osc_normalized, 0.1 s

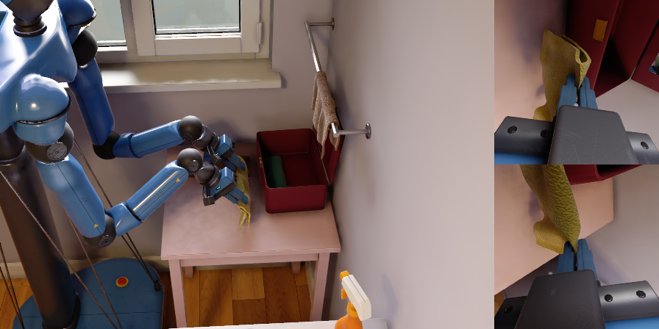R 545 -37 139, 67 1 -75, 75 0 67, 7. L 544 117 139, 67 0 -74, 74 0 67, 7. Base. Camera 495 -1392 1468, 4 75 -66, 100 -5 0

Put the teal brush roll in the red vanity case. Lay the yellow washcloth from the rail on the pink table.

[-0.007, -0.004, -0.002, 0.000, 0.000, 0.000, 0.89, 0.000, 0.000, 0.000, 0.000, 0.000, 0.000, 0.87, 0.000, 0.000, 0.000]
